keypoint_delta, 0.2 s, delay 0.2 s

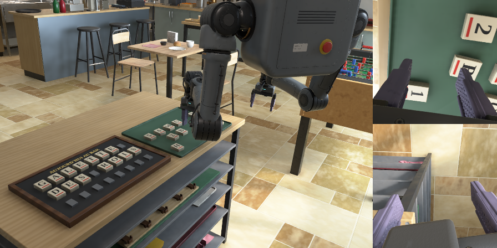R 428 630 1687, -2 100 7, 93 5 -37, 94. L 50 618 1391, 0 100 0, -83 0 56, 60. Base. Camera 688, 2 41 91, 100 -5 0

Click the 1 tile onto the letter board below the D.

R500500500 L555512546500499501500499501 B500500500
